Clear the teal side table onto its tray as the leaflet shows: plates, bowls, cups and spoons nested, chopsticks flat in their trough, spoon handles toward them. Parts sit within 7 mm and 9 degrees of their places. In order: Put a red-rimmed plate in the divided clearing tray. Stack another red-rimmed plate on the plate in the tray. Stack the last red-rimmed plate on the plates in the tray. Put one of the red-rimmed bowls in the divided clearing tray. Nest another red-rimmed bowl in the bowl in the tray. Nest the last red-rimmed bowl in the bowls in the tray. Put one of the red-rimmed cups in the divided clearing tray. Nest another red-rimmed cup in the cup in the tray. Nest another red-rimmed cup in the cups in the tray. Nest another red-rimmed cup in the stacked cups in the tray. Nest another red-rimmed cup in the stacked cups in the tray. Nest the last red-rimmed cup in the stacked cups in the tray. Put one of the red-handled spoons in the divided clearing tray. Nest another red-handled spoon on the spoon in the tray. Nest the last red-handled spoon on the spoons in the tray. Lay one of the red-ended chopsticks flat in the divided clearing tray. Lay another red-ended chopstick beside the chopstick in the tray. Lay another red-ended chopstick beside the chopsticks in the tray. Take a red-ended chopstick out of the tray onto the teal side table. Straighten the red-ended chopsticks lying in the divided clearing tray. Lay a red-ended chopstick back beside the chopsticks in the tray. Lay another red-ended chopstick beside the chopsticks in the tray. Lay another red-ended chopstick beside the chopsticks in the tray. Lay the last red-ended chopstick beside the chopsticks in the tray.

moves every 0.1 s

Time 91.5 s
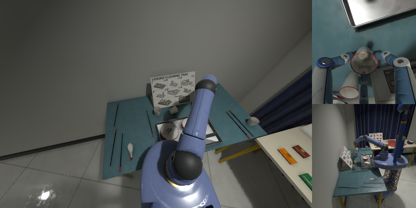C552 R605693402500600500416500554058t500464646i533518646m468519646e563593343

Rt500512497
hold
hold
R500491499
R500481497500501500500
R499469489500505500500
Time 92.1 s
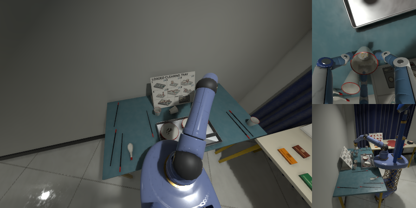C552 R605690401500600500416500555058t500464646i532518646m468518646e563591342

R498462478500509500500e487463487
R497461463500513500500
R496465451499516500500
R495473443499517500500
R494480440499517500500
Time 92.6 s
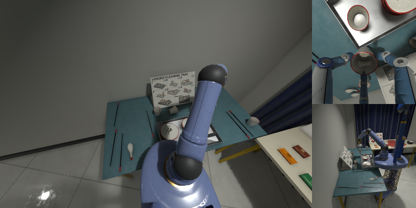C552 R603671378501600501434500575057t500464646i532518646m468518646e556567330

R494487440498516500500
R495494444498515500500
R496502457498510500500
R498506472
R499506487
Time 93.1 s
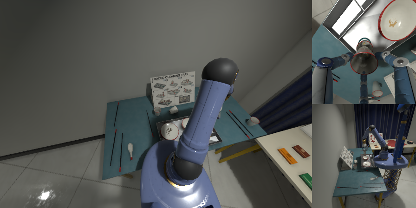C552 R601670356502600499448501585057t500464646i532518646m468518646e552555318

hold
hold
hold
R500509501500501501500
R499518501
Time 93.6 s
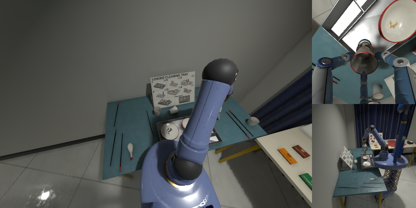C552 R601673356500600498449502586057t500464646i532518646m468518646e553556319

R499523501
R500524500
R500524500e506512511
R500523500e505512511
R500518500e505509508
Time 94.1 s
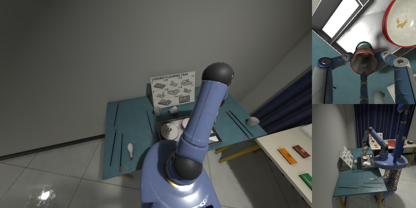C552 R601686356500600498449502586057t500464646i532518646m468518646e557562325

R500512500e504506505
R500506500e502503502
Rt500509498i488494497m513493497e501501500
R500500500t500503499i496498499m504498499
Rt500499500i501500500m499500500
Rt500499500i501501500m499501500
Rt500498500i501501500m499501500
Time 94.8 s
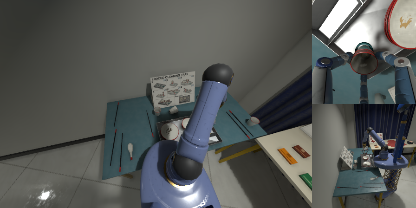C552 R601688356500600499449501586061t500462646i534519646m466519647e558564326

Rt500498500i502501500m498501500
Rt500494500i505503500m495503500
Rt500492500i507504500m494504500
Ri505503500m495503500
hold
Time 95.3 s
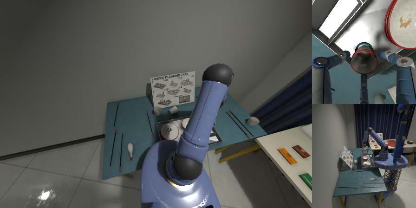C552 R601688356500600499449501586075t500454646i540523646m460523647e558564326

hold
hold
R500491500
R499483501501501500500t500503500i498499500m502499500
R493481505501508498500t500508500i493496500m507496500
R488485509501517497500t500512500i490494500m510494500
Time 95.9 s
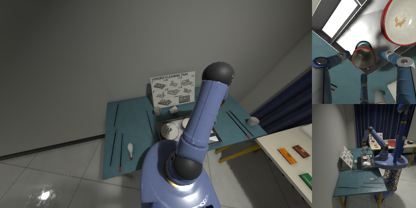C552 R600683357501600500453501588072t500457646i538522646m461522647e555561324

R486489512502525495500t500512500i490494500m510494500
R486493511502530494500t500512500i490494500m511494500
R486495511501533493500t500512500i490494500m511494500
R487497512500533493500t500502499i498499499m503498499
R487498513500533493500t500509497i489494496m511493496e463513516
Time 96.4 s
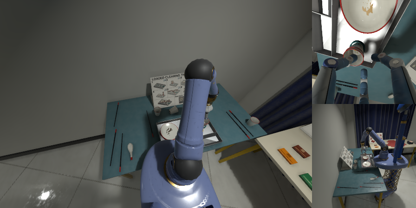C552 R593679363511599498505502600039t500474646i524514646m476514647e539561328

R487498513500533494500t500503500i497498500m504498500e463517517
R486498512498533494500t500502501i498499501e466520517
R487499512497533494500i501501501m500500501e470523516
R487500512497533494500t500508497i489494496m511494495e474526516
R487500513497533494500t500501500i499500500m500500501
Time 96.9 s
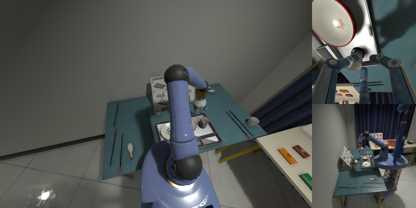C552 R586679368517597485561502579027t500478646i519511645m483510645e522572337

R487501513496533495500t500503499i497498499m503498499
R488502512495533496500t500496502i505503503m494503503
R488502512495533497500i503502502m496502501
R488502512495534498500
R488502511495534499500
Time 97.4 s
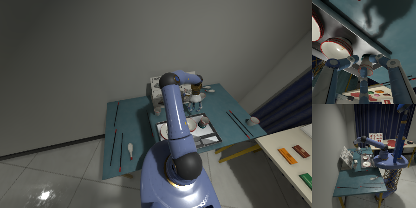C552 R579679374509594467596501529029t500477646i519511646m480511646e520587345

R488503511494533500500
R489504511494533500500
R489504511495533501500e521522510
R489504510495534502500e522520508
R489505510495534503500
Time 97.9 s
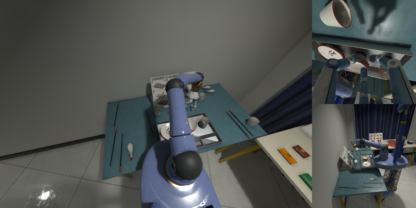C552 R572681380485589458595501469030t500477647i520512647m480511646e529598350

R490506510496533504500
R490506510496534504500
R490506509496534504500
R490507509497534505500
R490508508498533506500
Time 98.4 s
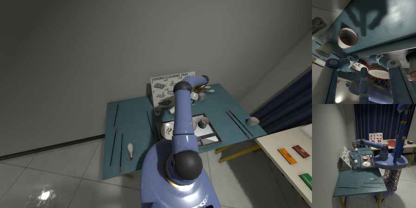C552 R565684385456584468560501420030t500477647i520512647m480511646e539603351

R491509508499531506500e507500499
R491512508500522504500
R493515507500511502500
R495510504500504501500
R499504501
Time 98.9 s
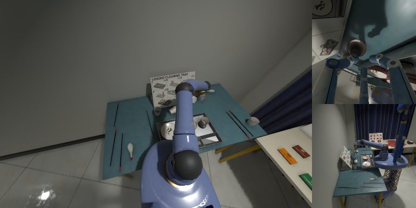C552 R561689389443580483531502405030t500477647i520512647m480511646e542605351

hold
hold
R496509496500499500500
R492518491500498501500
R487523491
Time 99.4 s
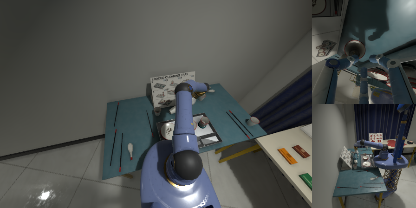C552 R559693388442580483531502405030t500477647i520512647m480511646e541606352

R485523493
R487519495
R491513497
R495506498
hold
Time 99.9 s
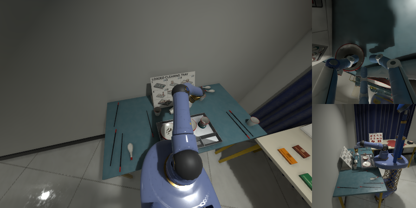C552 R553702385442579482532502405030t500477647i520512647m480511646e537609352

hold
Rt500503500i498498500m502499500
R500500500t500505500i496497500m504498500
Rt500505500i496497500
Rt500505500i495498500m504498500
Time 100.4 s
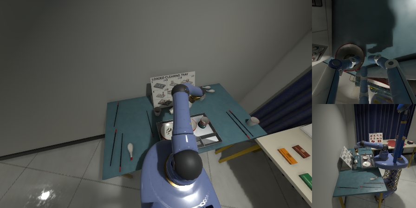C552 R553702385442579482532502405021t500482647i516509647m483510646e537609352

Rt500505500i495498500m504498500
Rt500505500i495498500m504498500
Rt500505500i495497500m504497500
Rt500505500i495497500m504497500
Rt500505500i495497500m504497500
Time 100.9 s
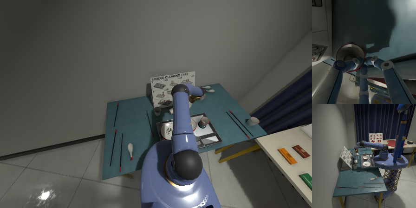C552 R553702385442579482532502405007t500490647i509506647m489506647e537609352

Rt500505500i495497500m505498500
Rt500500499i500499500m505498500
Rt500505497i494496496m505497497
Rt500513493i484490489m514491490
Rt500521488i476485481m520487483
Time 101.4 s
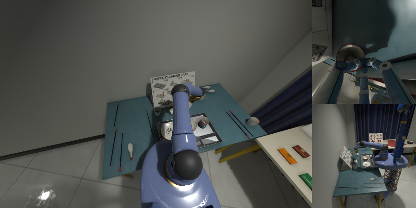C552 R553702385442579482532502405000t500492646i506505646m493505646e537609352

Rt500521487i475484479m523486481
hold
Ri477485480
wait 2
R500491500
R501480499501500498500e491486498
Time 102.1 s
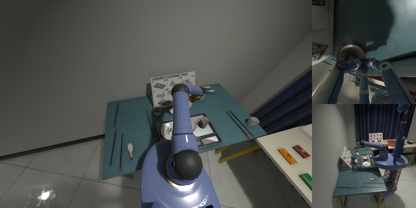C552 R553700385442580483532502405000t500493646i505504645m494504645e537608352

R505465495504502491500e475467493
R509456491508504483500e462451486
R516451484511506476500e451443477
R523453477512507471500
R529458472511508468500
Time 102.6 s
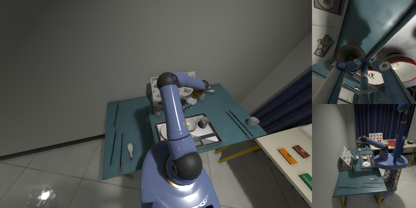C552 R562678378476597503524509403000t500493646i505504645m494504645e516584343

R532465470511508467500
R535471468510508466500e449483467
R538476466508508465500e451497471
R539482466507508465500e455507477
R540486465507508465500e461515483
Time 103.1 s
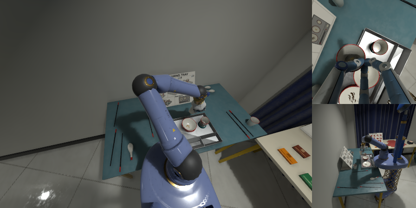C552 R584666362536591519516514402000t500493646i505504645m494504645e492575327

R541491465506508465500e468522492
R539496466504508468500e473536503
R531502472502505478500e483541512
R521507481500502490500e494536515
R512506490
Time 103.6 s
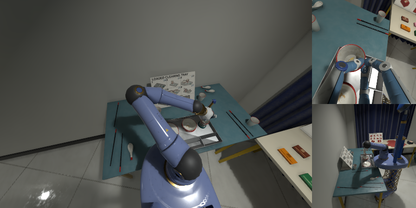C552 R600666348568571519513514402000t500493646i505504645m494504645e482590329

hold
R501499500500501499500
hold
R500500500
R500502500
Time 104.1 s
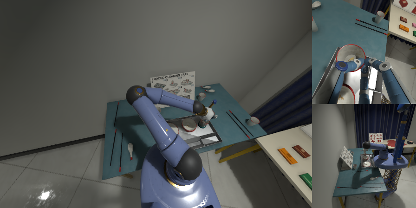C552 R601666348569570518512514402000t500493646i505504645m494504645e482592329

R501510499502500500500
R502519498504500499500
R501525499
R500526500
R500527500
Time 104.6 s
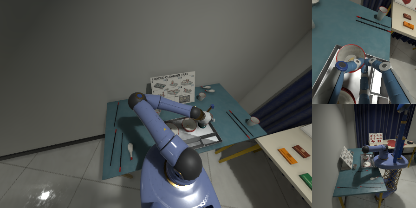C552 R602677347570569520512517402000t500493646i505504645m494504645e481606333

R500525500
R500521500
R500515500
R500508499
Rt500515491i482488486m517489487
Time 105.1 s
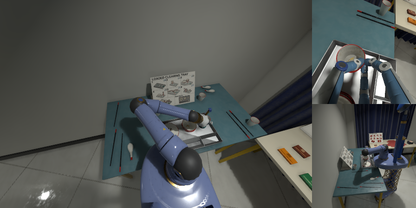C552 R602685347570569520512517402000t500493646i505504645m494504645e481616335

Rt500505497i493496496m506496496
Rt500499500i501500500m499500500
Rt500499500i501501500m499501500
Rt500499500i501501500m499501500
Rt500499499i502501499m498501499
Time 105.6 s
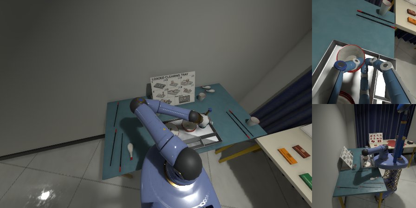C552 R602685347570569521512517402004t500490647i507506646m492506646e481616335

Rt500495500i505502500m495502500
Rt500493499i506502500
Rt500495500i506502501m496501501
hold
Rm498501501
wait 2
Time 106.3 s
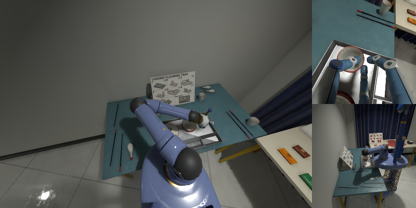C552 R602685347570569521512517402017t500483646i514508646m486508646e481616335

R500491500
R498482501500499500500t500497500i503502500m497502500
R488480505500499501500t500491500i508504500m492504500
R474482511499499503500t500486500i513507500m488507500
R460486516498496507500t500484500i515508500m485508500
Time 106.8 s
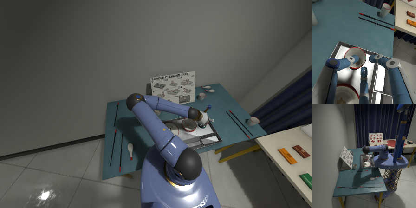C552 R596678349568570521513517402032t500475646i520512646m480512646e478603330

R450491520496494512500t500483500i516509500m484509500e508418468
R445496522494493515500t500483500i516509500m484509500e526413467
R444496526494491515500e519440471
R444497527494491515500t500494500e497479477
R443499525493492515500e483503484
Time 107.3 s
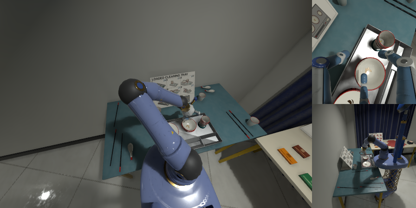C552 R567675361546586522523513404077t500453646i540523647m460523647e481572315

R443500524492492515500
R444500524491492515500
R444501524491492515500
R443503525491492514500
R443505525491491514500
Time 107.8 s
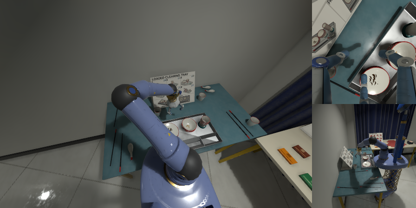C552 R536675374520597513535505406078t500453646i541523646m459523646e477575312

R443508524490492514500
R446511523491493513500
R450513522492494511500e502517517
R462515516495496507500
R476515509
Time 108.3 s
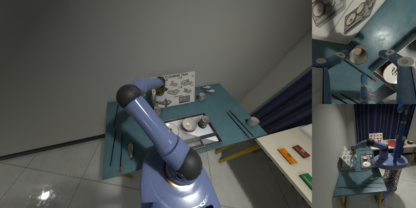C552 R510680384502600500545499411078t500453646i541523646m459523646e477581318

R489510504
hold
R500501500
hold
R499501499
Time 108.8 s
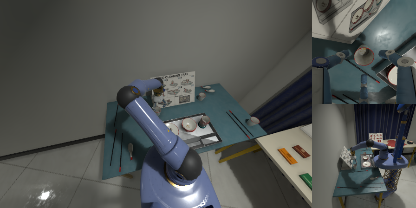C552 R506683385500600500545500411078t500453646i541523646m459523646e477583319

R499508497
R498515496
R498520497
R500521499
R501518499
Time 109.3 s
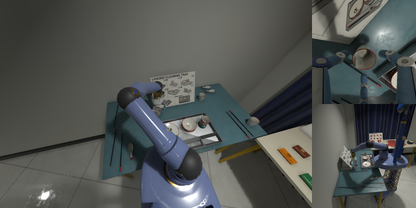C552 R505691384500600499545499411078t500453646i541523646m459523646e476586321

R501512500
R500506499
hold
R500500500
Rt500503500i498499500m502499500
Rt500508500i493496500m507496500
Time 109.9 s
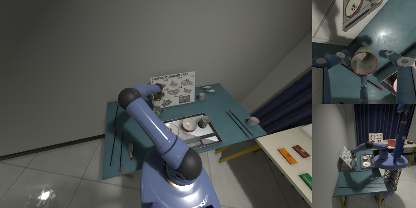C552 R506694384500600500545500411078t500453646i541523647m459523646e476588322

Rt500512500i490494500m510494500
Rt500512500i490494500m510494500
Rt500502500i497498500m503498500
Rt500506498i491495497m509495497
R500500500t500511496i485491495m515491495
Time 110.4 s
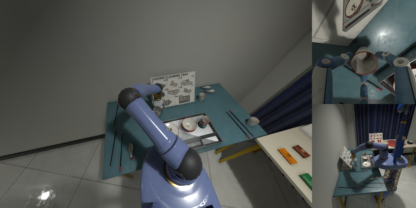C552 R506694384500600500545500411059t500463647i533519647m467519647e476588322

Rt500513496i483491494m517491494
Ri484491495m516491495
hold
hold
R501491500
R504481499
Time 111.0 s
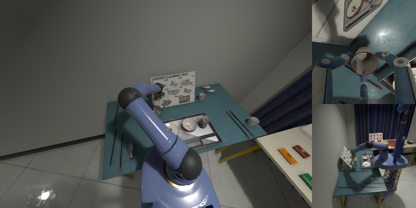C552 R506692384500600500545500411057t500464646i532518646m468518646e476587321

R513471495500499500500e504483493
R523465492500498500500e508477492
R536465488500496500500e515474495
R547468485500495500500e520474499
R554473483499495500500
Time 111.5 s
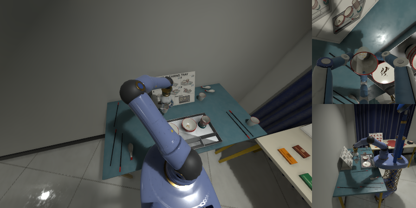C552 R523675379500600501551501414057t500464646i532518646m468518646e482575318

R556478482499495499500
R558482482499495499500
R559484481499495499500
R559487482500495499500
R559490482500495500500e531491511
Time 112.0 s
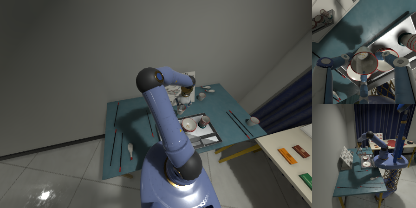C552 R554667369500600502559501419057t500464646i532518646m468518646e498565322

R559492481499495500500
R560493481499495499500
R560494481500495499500
R559496481500495499500
R557498482500495499500e538503512
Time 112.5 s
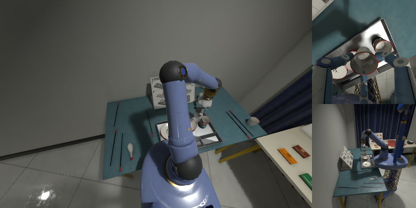C552 R586664360500600501566501425057t500464646i532518646m468518646e518562328

R553500483500496499500e536506512
R540504487
R526507492
R512505496
hold
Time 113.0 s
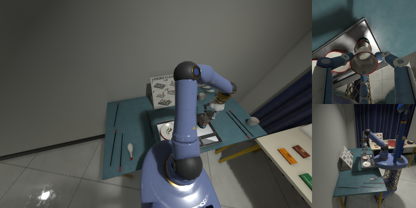C552 R601666355501600502568501427057t500464646i532518646m468518646e532565332

hold
hold
hold
R500500500
R500504501
R499512504499500499500
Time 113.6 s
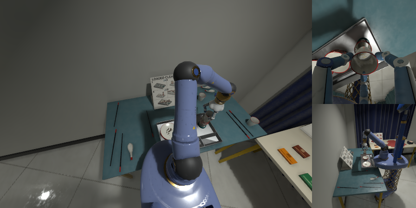C552 R601667355501600502568500427057t500464646i532518646m468518646e532566333

R499519504
R499523502
R500524500
R501523500
R500520500
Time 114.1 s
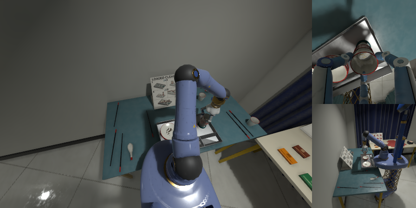C552 R601679356502600501568499427057t500464646i532518646m468518646e534571337

R500515500500499500500
R500509500
R500504500
Rt500506499i492495498m508496498
Rt500499500i500499500m501500500
Ri501500500m499500500
Rt500499500i501501500m499501500
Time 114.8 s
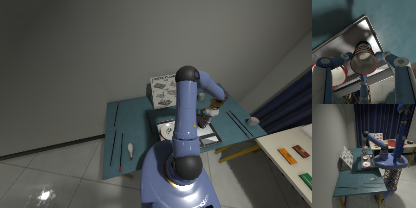C552 R601683356502600501569499427060t500463646i533519646m467519646e535573339

Rt500498500i501501500m498501500
Rt500497500i502501500m498501500
Rt500492500i507504500m493504500
Ri506504500m494504500
Rt500495500
hold
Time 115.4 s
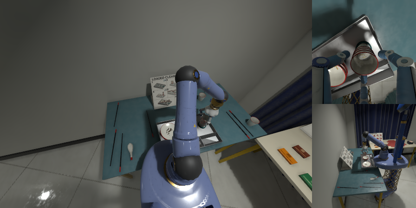C552 R601683356502600501569499427077t500454646i540523646m460523646e535573339

hold
hold
R500492500
R500483500e493494496
R499473500
R500468500
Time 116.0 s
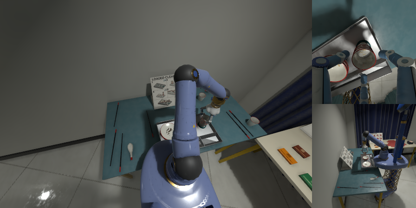C552 R601676356502600501569499427077t500454646i540523646m460523646e533571337

R500470500
R500477500
R500487500
hold
hold
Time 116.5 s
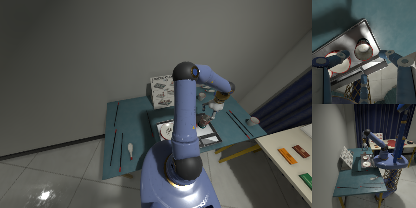C552 R601666356502600501569499427077t500454646i540523646m460523646e531566333

hold
B500499500
B499494500
B498487500
B497479500
B497473500
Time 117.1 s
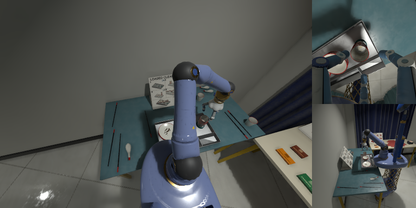C552 R601666356502600501569499427077t500454646i540523646m460523646e531566333

B496467501
B495461501
B494456501
B493452500
B493450500
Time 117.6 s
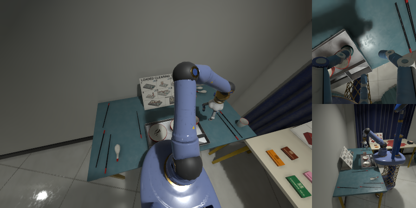C552 R601666356502600501569499427077t500454646i540523646m460523646e531566333

B493449501
B493448501
B493448501
B494450501
B494452500
